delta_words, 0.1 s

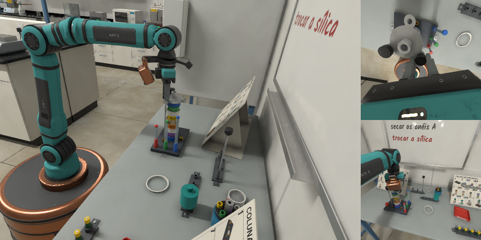R -35 341 812, 0 100 0, 22 0 -97, 26. Camera 588, 3 49 87, 100 -7 0

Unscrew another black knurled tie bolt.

R right 0 ccw 31 close 8
